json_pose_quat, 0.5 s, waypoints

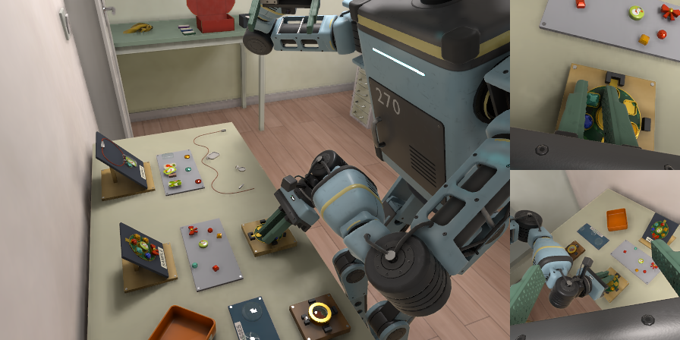R 351 -124 1252, 43 73 -53, 85 -52 -2, 110. L 424 33 831, 72 3 -69, 5 -100 0, 17. Camera 625 614 1429, -24 -79 -56, -96 29 0
{"right": {"position": [0.351, -0.124, 1.252], "rotation": [0.246, -0.765, -0.422, -0.420], "gripper": 0.110}, "left": {"position": [0.424, 0.033, 0.831], "rotation": [0.008, -0.919, -0.024, -0.393], "gripper": 0.017}}

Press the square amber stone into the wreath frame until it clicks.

{"right": {"position": [0.350, -0.124, 1.253], "rotation": [0.247, -0.766, -0.422, -0.418]}, "left": {"position": [0.439, 0.026, 0.850], "rotation": [-0.005, -0.920, 0.001, -0.393], "gripper": 0.023}}
